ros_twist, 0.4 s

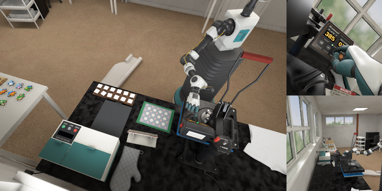R 576 -576 274, 51 -28 -81, 71 -40 58, 0, tips 33 78 95, 28 109 122, 6 40 64, -10 37 59, -22 38 54. Base. Camera 933 -1010 1124, -54 15 -83, 21 98 4

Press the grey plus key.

twist: {linear: {x: -0.019, y: 0.009, z: 0.016}, angular: {x: 0.00, y: 0.00, z: 0.00}}
gripper: {position: 0.000}
thumb: {thumb_x: 0.000, thumb_y: 0.000, thumb_z: 0.000}
index: {index_x: 0.000, index_y: 0.000, index_z: 0.000}
middle: {middle_x: 0.000, middle_y: 0.000, middle_z: 0.000}
ring: {ring_x: 0.000, ring_y: 0.000, ring_z: 0.000}
little: {little_x: 0.000, little_y: 0.000, little_z: 0.000}
cmd_vel: {linear: {x: 0.000, y: 0.000}, angular: {z: 0.000}}
